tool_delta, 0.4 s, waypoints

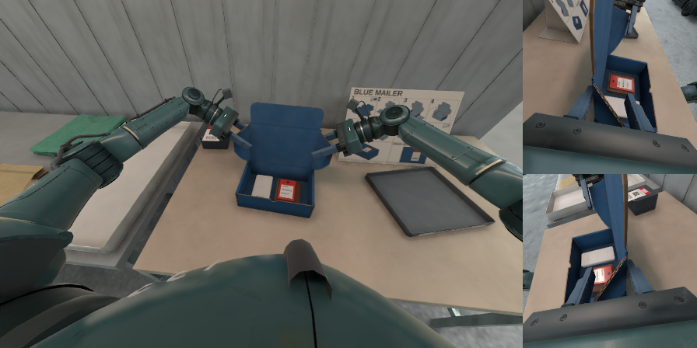R 175 353 441, -81 56 16, 19 0 98, 53. L -39 352 484, 81 56 -17, -21 1 -98, 52. Base. Head 11 47. Camera 538, 0 73 68, 100 0 0

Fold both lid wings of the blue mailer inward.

R507505510500500500456 L507495511500500500457 B500500500 E499500
